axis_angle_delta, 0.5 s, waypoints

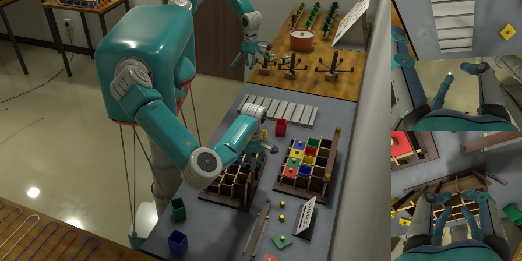R 384 -168 139, -1 -2 -100, -95 -31 1, 30, tips 0 -22 123, 22 0 123, 0 22 123, -21 0 123. L 326 386 229, -1 0 -100, 48 -88 0, 23, tips 0 18 123, 96 0 108, 0 -18 123, -92 0 112. Base. Camera 433 -1110 1045, -19 76 -62, 98 21 -5

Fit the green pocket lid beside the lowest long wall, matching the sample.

right position: 8.6 -13.6 -3.1; rotation: 0.00 -0.01 -1.00 15.7; gripper: 3.0; thumb: 0.0 0.1 -0.1; index: 0.0 0.0 0.0; middle: 0.0 0.0 0.0; ring: 0.0 0.0 0.0
left position: 0.0 0.0 0.0; gripper: 2.3; index: 0.0 0.0 0.0; middle: 0.0 0.0 0.0; ring: -0.3 0.0 -0.3
